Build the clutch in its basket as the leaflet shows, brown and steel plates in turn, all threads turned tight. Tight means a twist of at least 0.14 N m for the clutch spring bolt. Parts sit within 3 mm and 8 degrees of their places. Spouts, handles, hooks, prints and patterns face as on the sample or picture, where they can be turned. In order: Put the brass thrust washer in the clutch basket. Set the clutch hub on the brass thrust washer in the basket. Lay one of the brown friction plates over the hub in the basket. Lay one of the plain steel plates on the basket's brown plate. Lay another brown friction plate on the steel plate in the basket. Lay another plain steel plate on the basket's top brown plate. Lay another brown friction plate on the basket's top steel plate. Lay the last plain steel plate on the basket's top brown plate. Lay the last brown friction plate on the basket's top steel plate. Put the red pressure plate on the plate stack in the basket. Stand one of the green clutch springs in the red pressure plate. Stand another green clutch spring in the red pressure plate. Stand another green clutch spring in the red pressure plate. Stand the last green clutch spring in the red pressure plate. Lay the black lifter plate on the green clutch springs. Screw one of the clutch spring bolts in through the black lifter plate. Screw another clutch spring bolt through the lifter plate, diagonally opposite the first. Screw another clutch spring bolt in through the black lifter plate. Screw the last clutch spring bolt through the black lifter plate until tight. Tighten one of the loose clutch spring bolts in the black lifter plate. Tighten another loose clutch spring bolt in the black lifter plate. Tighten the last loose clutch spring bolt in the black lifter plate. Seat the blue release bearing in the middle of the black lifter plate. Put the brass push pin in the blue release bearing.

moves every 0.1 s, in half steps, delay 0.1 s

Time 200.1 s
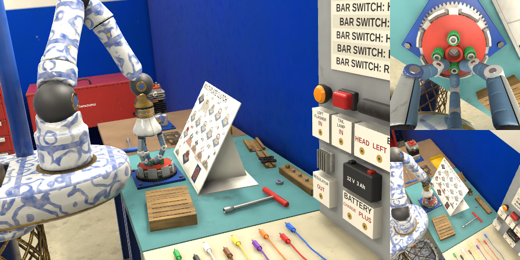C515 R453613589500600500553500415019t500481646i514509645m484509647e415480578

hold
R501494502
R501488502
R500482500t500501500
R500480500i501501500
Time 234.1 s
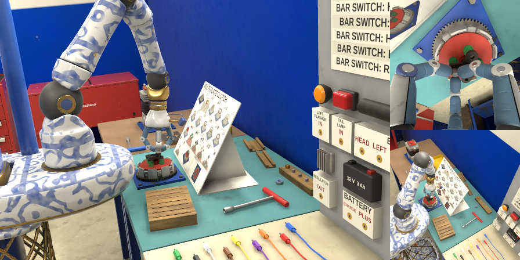C515 R459611600491599494422489438010t500486632i511507630m489507630e451481562

R499496498507512488500i501500501m499500501
R500498500507510488500t500499501
R500498500505506490500i502501502m498500502
hold
R500498500m499501501
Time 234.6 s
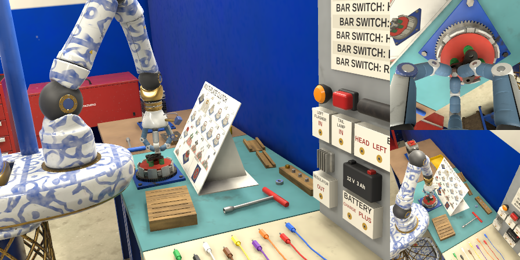C515 R460610600501600500417500445012t500485632i512507631m488507632e445478562

hold
Rt500505500i496498500m504498500
hold
Rt500505500i496497500m504497500
Rt500499500i496497500m504497500
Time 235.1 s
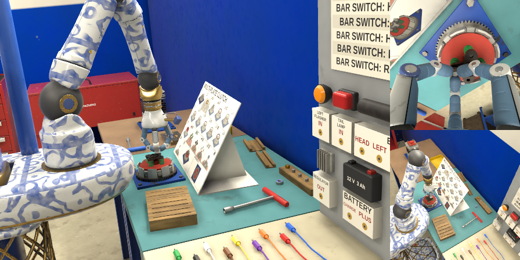C515 R460610600501600500417501445007t500488633i510506632m490506633e444478562

Rt500501499i498499499m502499499
Rt500505496i495497495m506497495
Rt500509495i491495492m509495492
Rt500508495m510494492
hold
Ri491494493m510494492
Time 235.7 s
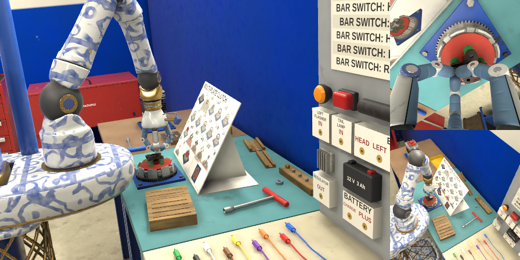C515 R460610600501600500417501445005t500490632i508505632m491505632e444478562

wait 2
R500500500500524500500
R498500501500548500500
R498500501500576500500
R500502500500596500500
R500502500500606500500
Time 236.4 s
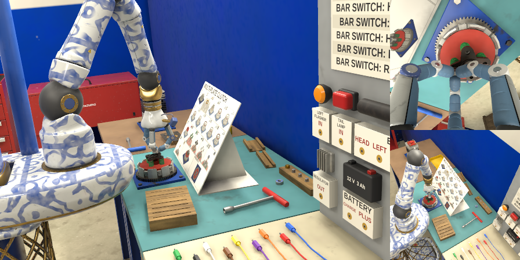C515 R460610600501600500404501473005t500489632i508505632m491505632e442477564

R500500500499608498500
R500500500499610498500
R500502500500610500500e470500524
R500502500502610499500
R500500500502608499500
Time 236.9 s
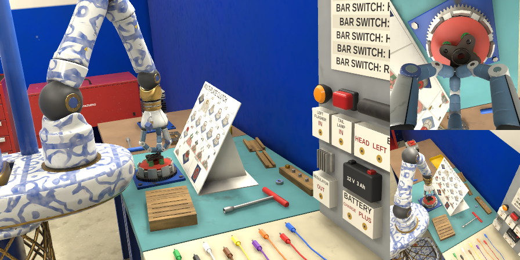C515 R459610600501600500424501565005t500490632i508505632m491505632e436477569

R500500500500608500500
R500500500500610500500
R500500500499608498500
R500500500499608498500
R500500500502608499500
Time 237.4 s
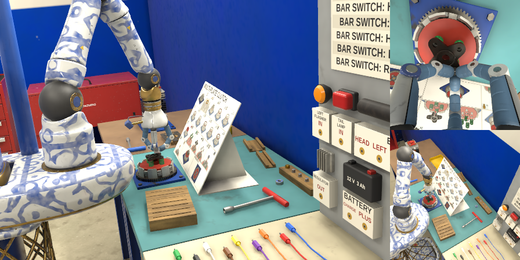C515 R459610601501600500511500599005t500490632i508505632m491505632e429477574

R500500500502608499500
R500500500501608498500
R500500500501610498500e466510525
R500500500502610499500
R500500500502610499500
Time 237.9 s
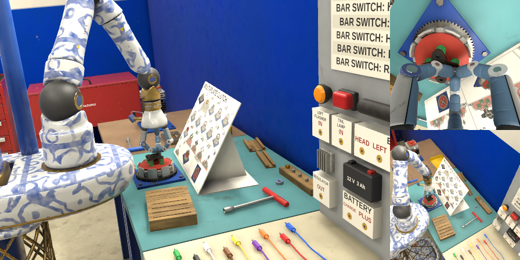C515 R459610601501600500589499546004t500490632i508505632m491505632e422479579

R500500500502608499500
R500500500501608498500
R500500500499608498500
R500500500502610499500e462518528
R500500500502610499500
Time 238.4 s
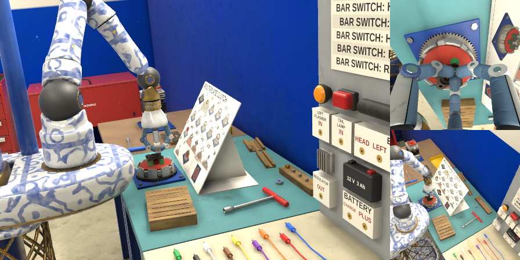C515 R459610601501600500588499452004t500490632i508505632m491505632e414482584

R500500500501608498500
R500500500501608498500
R500500500502608499500
R501500502502608499500
R501500502501610498500e463530524
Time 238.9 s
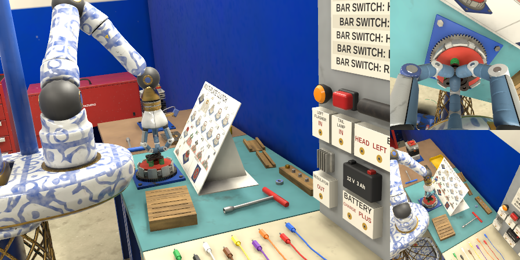C515 R459611601501600500508500400004t500490632i508505632m491505632e406487590

R501500502501610498500
R501500502502604499500
R501500502502586499500e474524518
R501498502502564499500t500504497i493494494m508495493
R501498502500534500500t500501499i497498498m503498498
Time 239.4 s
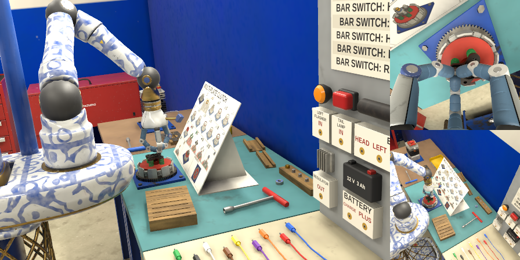C515 R459611601501600500426501433004t500490632i509506632m491506632e398494596

R500496500500512500500t500499500i500500499m499500500
Rt500498500i501501500m498501501
R500498500t500497500m497502500
Rt500497500i502502500m497502500
Ri502501500
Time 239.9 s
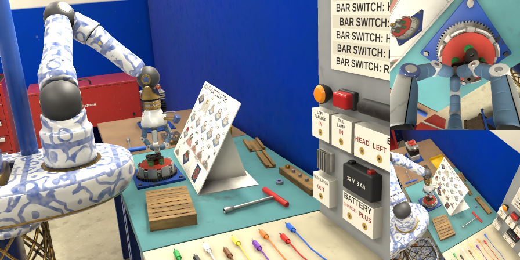C515 R459610601501600500416501446007t500488632i510506633m490506633e396495596

R500500500500496500500i502501500
R499500498498478501500t500499500m499500500
R499500498498454501500i501500500
R499500498498426501500t500499501i501500500
R499500498498404501500e524476482
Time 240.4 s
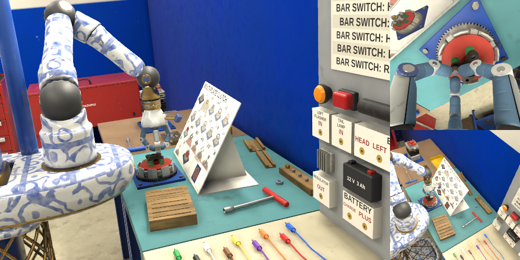C515 R459610601501600500426501433012t500486632i512507633m488507632e397494595

R500500500498394501500
R500500500499392502500
R502500499499390502500e534476480
R502500499498392501500
R500500500498392501500
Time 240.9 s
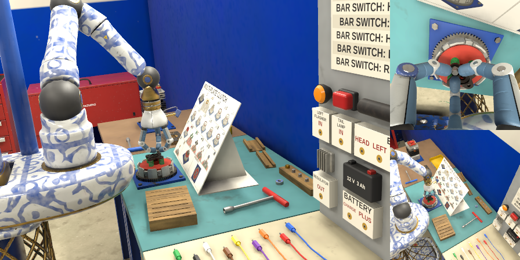C515 R459610601501600500509500400013t500485633i513507633m488507632e405487590

R499498498498392501500
R499498498499390502500
R500500500499390502500
R500500500498392501500e530486481
R500500500498392501500
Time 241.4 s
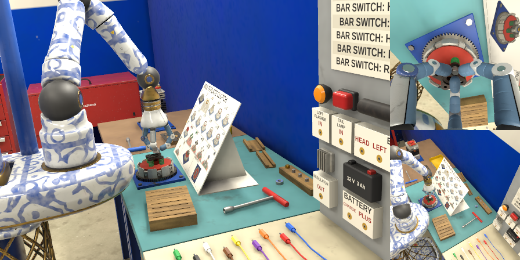C515 R459610601501600500588499452013t500485633i513507633m488507632e414482584

R498500501499392502500
R500500500499392502500
R502498499499392502500e525492480
R500498500498392501500
R500500500498390501500
